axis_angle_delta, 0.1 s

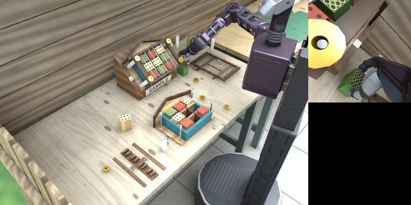R 506 -159 70, 0 0 -100, 93 -37 0, 45, tips 13 9 104, 20 66 105, 6 67 105, -8 34 54, -18 33 49. Base. Camera -62 1165 1076, 37 -64 -67, -87 -50 0

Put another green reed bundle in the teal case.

position: 0.0 0.0 1.3; rotation: -0.24 -0.12 0.96 1.6; gripper: 2.9; thumb: 0.1 1.9 -0.3; index: -0.1 -1.1 -0.1; middle: -0.1 -1.0 -0.2; ring: 0.0 0.0 -0.2; little: 0.1 0.0 -0.2
